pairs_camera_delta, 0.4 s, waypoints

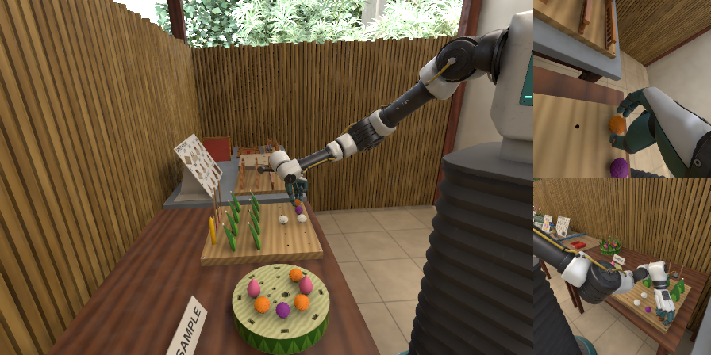R 125 96 1107, 20 95 25, 46 -32 83, 39, tips 15 20 125, 23 74 125, 7 74 125, -10 41 66, -21 39 59. Base. Camera 493, -4 -94 -33

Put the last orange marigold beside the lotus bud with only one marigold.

position x=+0 y=+4 z=+1 rotation rx=-0.4 ry=-0.6 rz=+0.3 grip=-24 thumb thumb_x=+0 thumb_y=+8 thumb_z=+0 index index_x=+0 index_y=-8 index_z=+0 middle middle_x=+0 middle_y=-8 middle_z=+0 little little_x=-1 little_y=+0 little_z=-1 | base forward=+0 left=+0 turn_left=+0.1
